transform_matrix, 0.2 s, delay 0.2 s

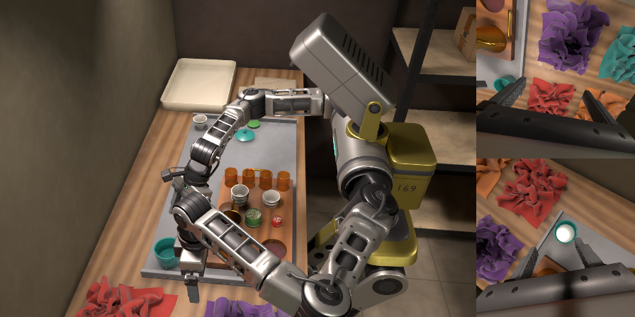R 510 127 191, 31 31 -90, 71 -71 0, 72. L 420 340 252, 0 0 -100, 0 100 0, 110. Base. Camera 274 881 1063, 8 -76 -65, -99 -10 0
right matrix: 0.638 0.705 0.308 0.510 0.635 -0.709 0.307 0.127 0.435 0.000 -0.901 0.191; gripper: 0.072
left matrix: -1.000 -0.002 0.001 0.420 -0.002 1.000 0.000 0.340 -0.001 0.000 -1.000 0.252; gripper: 0.110
base: 0.000 0.000 0.000

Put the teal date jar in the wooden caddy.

right matrix: 0.638 0.706 0.307 0.539 0.635 -0.709 0.307 0.131 0.435 -0.001 -0.901 0.150; gripper: 0.096
